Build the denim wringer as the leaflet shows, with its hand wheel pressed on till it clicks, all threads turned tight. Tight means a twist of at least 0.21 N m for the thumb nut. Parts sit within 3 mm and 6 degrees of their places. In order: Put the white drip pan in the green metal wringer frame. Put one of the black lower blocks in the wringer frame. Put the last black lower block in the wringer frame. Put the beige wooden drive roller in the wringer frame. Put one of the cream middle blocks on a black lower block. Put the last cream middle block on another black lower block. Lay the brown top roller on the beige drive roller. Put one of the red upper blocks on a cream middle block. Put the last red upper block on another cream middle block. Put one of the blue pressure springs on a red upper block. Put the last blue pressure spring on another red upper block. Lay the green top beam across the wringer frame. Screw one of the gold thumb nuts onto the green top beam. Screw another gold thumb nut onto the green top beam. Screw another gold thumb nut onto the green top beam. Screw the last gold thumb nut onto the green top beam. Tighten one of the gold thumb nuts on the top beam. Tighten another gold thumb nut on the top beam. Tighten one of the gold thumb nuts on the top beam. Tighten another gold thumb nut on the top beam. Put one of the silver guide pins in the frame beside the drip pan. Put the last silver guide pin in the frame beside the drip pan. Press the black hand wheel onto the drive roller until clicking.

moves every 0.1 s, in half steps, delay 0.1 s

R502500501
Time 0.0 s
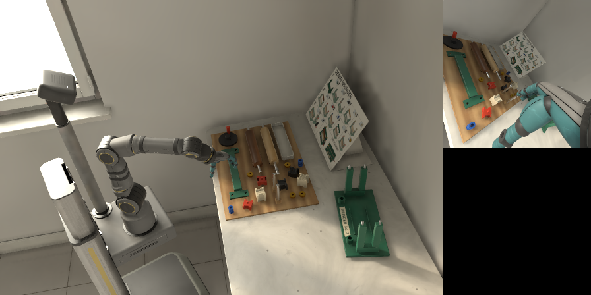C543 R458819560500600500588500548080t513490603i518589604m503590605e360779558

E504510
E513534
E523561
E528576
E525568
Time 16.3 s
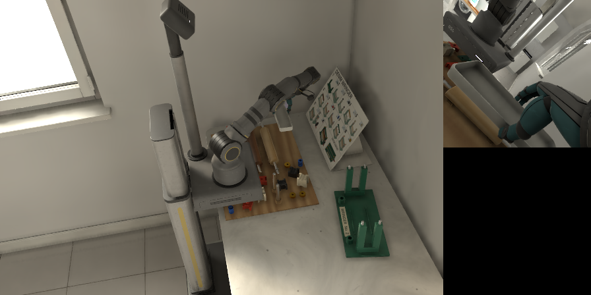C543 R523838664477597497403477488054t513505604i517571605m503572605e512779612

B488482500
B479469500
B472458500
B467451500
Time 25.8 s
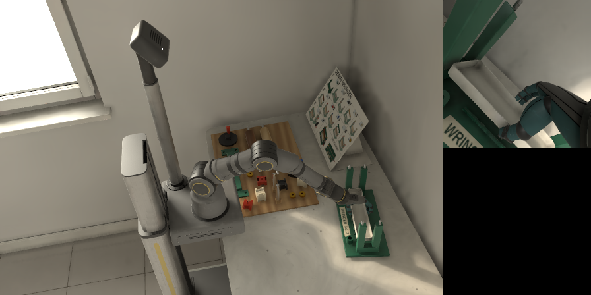C543 R586871538519598496598480496054t513505604i517571605m503572605e498775529

R516526498
R514538498
R508540500
R504536500
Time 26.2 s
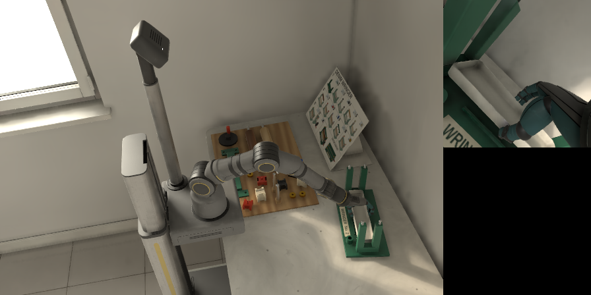C543 R588875538519598496598481496054t513505604i517571605m503572605e499777529

R502530500
R500520500
hold
hold
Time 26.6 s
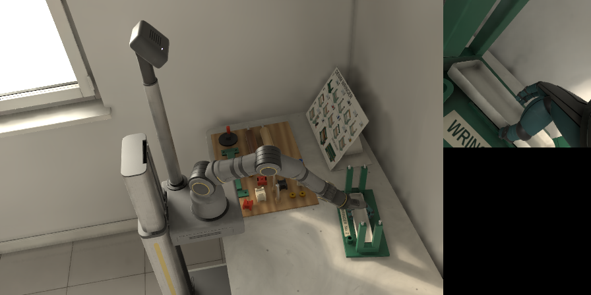C543 R588879538519598496598481496054t512505604i517571605m503572606e501781528

hold
R500488498
R500472498
R500468500
R500474500e492484498
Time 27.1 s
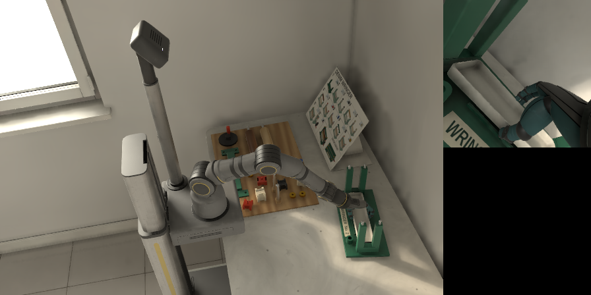C543 R589877538519598496598481496054t512505604i517571605m503572606e501780529

hold
hold
hold
hold
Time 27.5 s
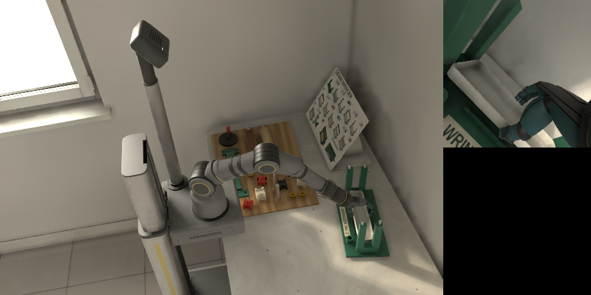C543 R588875538519598496598481496054t512505604i517571605m503572606e500778529

R490480498
R482464497502500500500
R486466498
R498486500
R510514500
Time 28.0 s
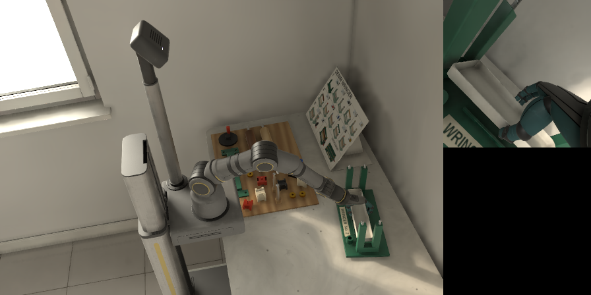C543 R587871538519598496598480496054t512505604i517571605m503572606e498775528

R518530501
R514538498
R508538498
R502534498
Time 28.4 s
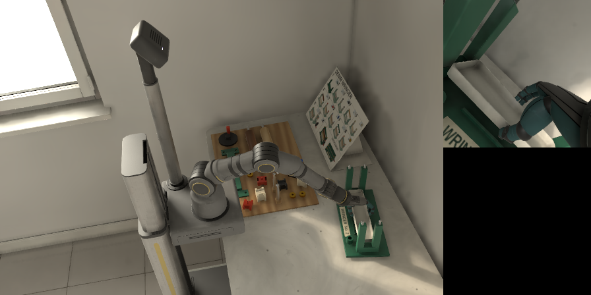C543 R589875538519598497598481496054t512505604i517571605m503572606e499778528

R500530500
R500518500
hold
hold
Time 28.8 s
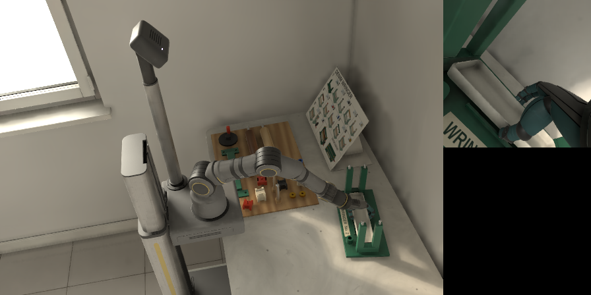C543 R589879538519598497598480495054t512505604i517571605m503572605e501781527

hold
R500494500500500500500
R500478500
R500474500
hold
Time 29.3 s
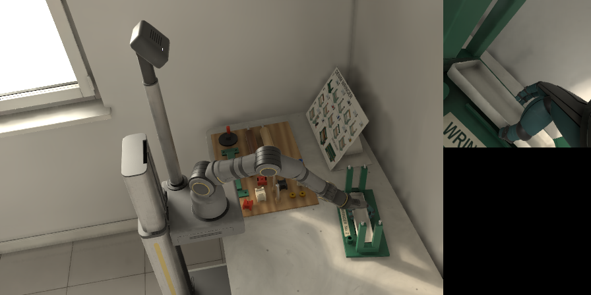C543 R589878538519598497598481495054t512505604i517571605m503572605e501781527

hold
hold
hold
R488478502
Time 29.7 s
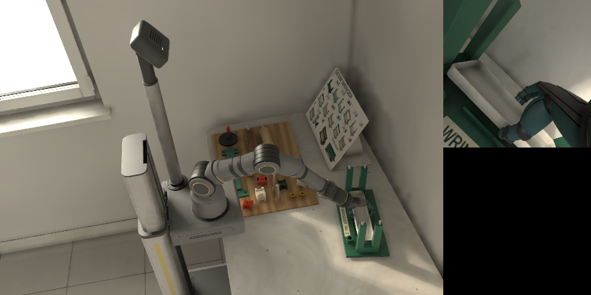C543 R589876538519598497598480495054t512505604i517571605m503572605e500779528

R478462503
hold
R492482502
R508510500500502502500
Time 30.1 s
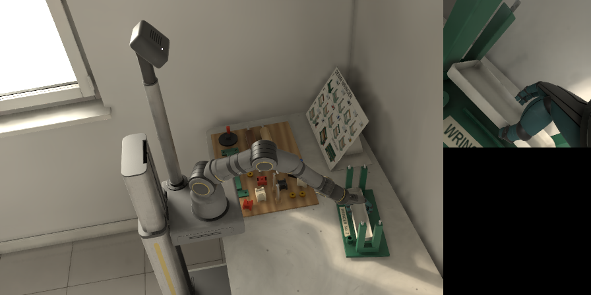C543 R586871538520598497598480495054t512505604i517571605m503572605e498775528

R516528498
R514538498
R508538500
R504534500t503523498m501493500
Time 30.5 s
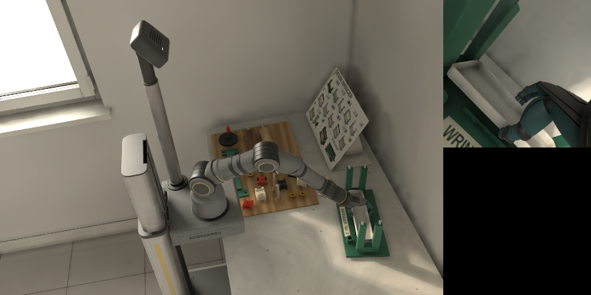C543 R588875538519598496598481495054t512505604i517571605m503572605e499777529

R500528500
R500520498
hold
hold
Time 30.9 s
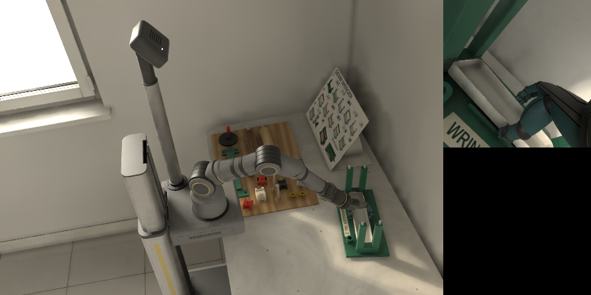C543 R589879538519598496598481495054t513505604i518571605m504572606e501781529

hold
hold
R500496500
R500484500
R500476500
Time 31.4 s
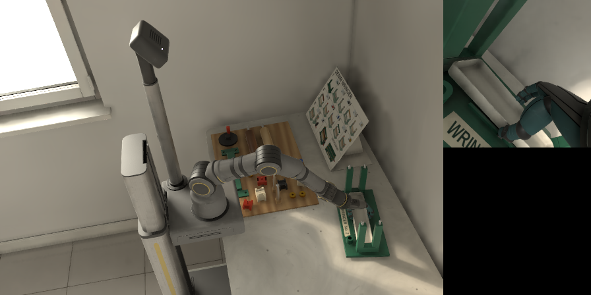C543 R588879538518598496598482495054t513505604i518571605m504572606e501781529

R500470500e490482494
R500476500e492486494
Re496494494
hold
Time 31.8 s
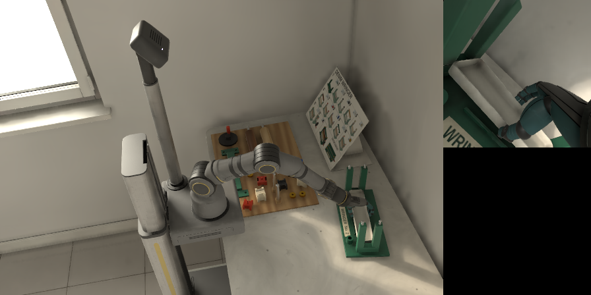C543 R589875538519598496598481495053t514505605i518571605m504571606e500779529

hold
hold
R490478498498498502500
R482464499494496506500
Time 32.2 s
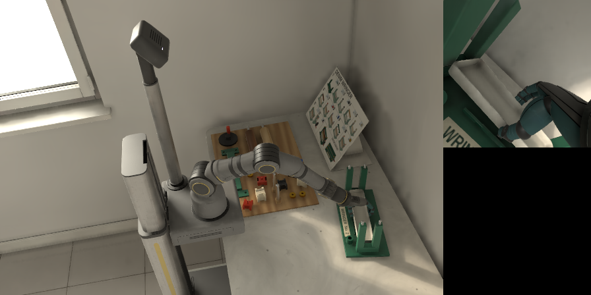C543 R589875538519598496598481495053t514505605i518571605m504571606e500778528

R486466500
R496486500494498506500t500523497m500493499
R510512498
R516530498
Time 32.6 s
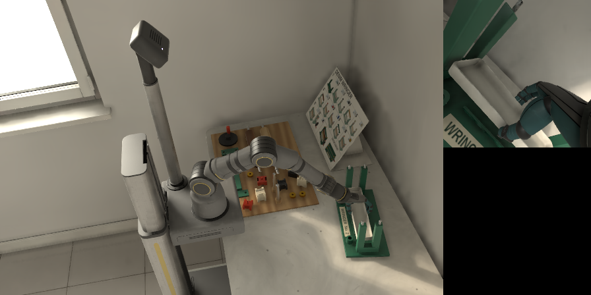C543 R587871538516599494599484497053t513505604i518571605m504571606e498774532

R512538498
R508538498
R502534498
R500528498
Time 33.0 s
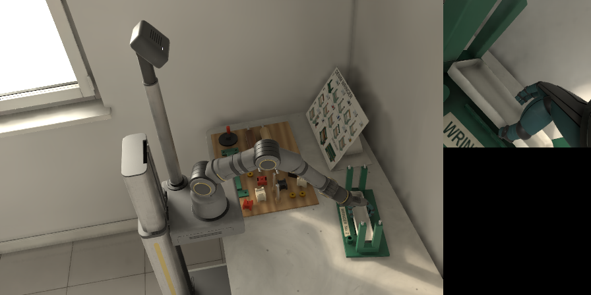C543 R589877538515599493599484497053t513505604i518571605m504572606e500778533

R500518500
hold
hold
hold
Rt501512500i500492500m500497500
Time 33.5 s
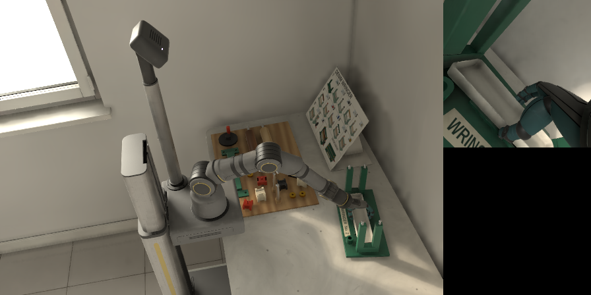C543 R589880538515599493599484497053t512505604i517571605m504572606e501781532

Rt500499500i500499500m500499500
R500500500i500501500m500501500
R500498500t500499500i500502500m500502500
R500496500t500498500i500502500m500503500
R500494500t500497500i500502500m500503500
R500482500t500491500i500508500m500508499
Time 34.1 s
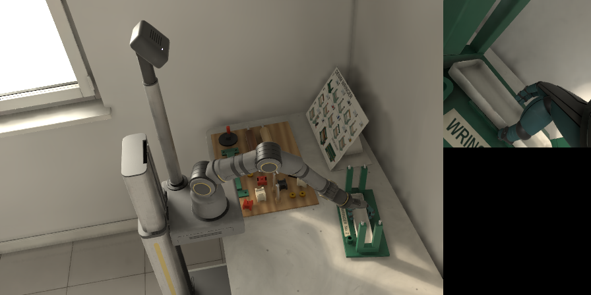C543 R589879538515599493599485497059t513503604i518574605m504574606e501781532

R498468500i500509500m500508499
R484454502t500495500
R464452503
R448456508498500500500t500501500
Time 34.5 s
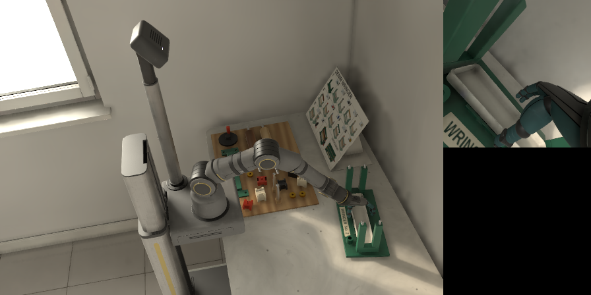C543 R588874538516599493599484497075t512495604i518583605m504582605e500778533

R435464520496498502500
R417468544494494506500
R398468565494494508500
R381462585492492508500
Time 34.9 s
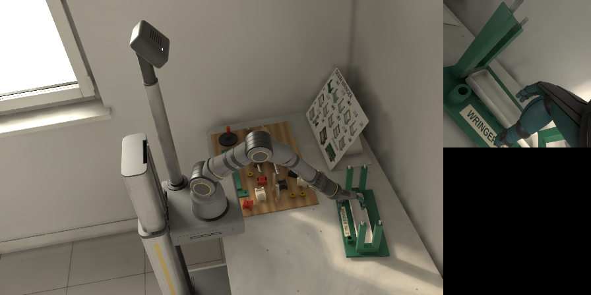C543 R577868542515599491599485499074t513496604i518583605m504583605e494768533

R373456596492492508500
R373450604490492508500e416430560
R373446608490492508500
R375446610490492510500
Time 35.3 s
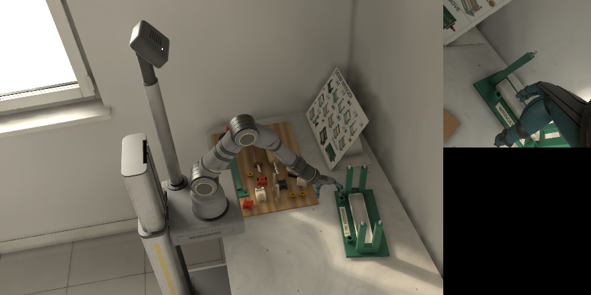C543 R557861558512598487599489504074t513496604i518583605m504583605e483757542

R377448612490492510500
R377454614490490510500
R377464616488490510500
R379484613488490510500
